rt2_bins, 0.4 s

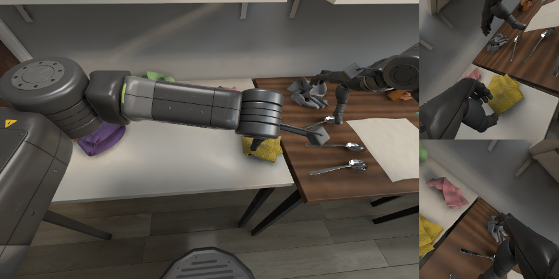R 538 -395 129, 7 1 -100, 100 -1 7, 96, tips 15 -36 106, 21 130 107, 4 130 108, -13 131 105, -31 125 83. L 443 -171 87, 3 -1 -100, -89 46 -3, 32, tips 15 -23 124, 21 -70 125, 4 -70 125, -12 -71 121, -27 -73 109. Base. Head -5 42. Camera 163 -10 467, 61 -6 -79, -9 -100 1

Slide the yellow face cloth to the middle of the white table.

0 123 102 129 128 128 128 0 128 128 128 128 128 128 128 128 128 128 128 128 128 128 128 120 99 114 127 127 125 171 128 128 128 128 128 128 128 128 128 128 128 128 128 128 128 128 128 128 128 128
